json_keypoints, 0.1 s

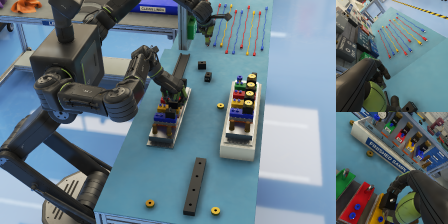R 430 -30 95, 1 -1 -100, 100 -3 1, 31, tips 14 23 124, 23 69 125, 6 69 125, -11 43 56, -22 42 51. L 508 389 131, 0 3 -100, -3 -100 -3, 24, tips 17 -20 106, 16 -74 107, 7 -44 74, -10 -40 66, -21 -39 60. Base. Camera 722 -1368 1122, -18 77 -62, 98 21 -3
{"right": {"points": [429.4, -28.6, 215.0, 404.9, -29.0, 94.8, 455.8, -30.3, 95.2], "thumb": [14.5, 22.9, 123.8], "index": [23.3, 68.8, 125.0], "middle": [5.7, 69.1, 125.2], "ring": [-10.6, 43.1, 55.9], "little": [-22.1, 41.7, 50.5]}, "left": {"points": [508.2, 385.5, 250.8, 507.6, 366.6, 130.2, 508.9, 410.9, 131.4], "thumb": [16.7, -19.7, 106.1], "index": [16.4, -74.1, 107.3], "middle": [6.6, -43.8, 74.2], "ring": [-9.7, -40.3, 65.7], "little": [-21.4, -39.3, 59.8]}, "base": [0.0, 0.0, 0.000]}

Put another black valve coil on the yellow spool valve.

{"right": {"points": [429.1, -28.7, 209.7, 411.9, -29.2, 89.5, 448.2, -30.1, 89.8], "thumb": [15.9, 38.9, 119.9], "index": [22.4, 60.2, 123.0], "middle": [5.6, 61.4, 122.0], "ring": [-10.8, 43.3, 55.8], "little": [-21.7, 41.8, 50.5]}, "left": {"points": [508.2, 385.6, 250.7, 507.5, 366.8, 130.1, 508.9, 411.0, 131.4], "thumb": [16.8, -19.7, 106.1], "index": [16.3, -74.0, 107.3], "middle": [6.6, -43.8, 73.7], "ring": [-9.8, -40.3, 65.5], "little": [-21.0, -39.4, 59.2]}}
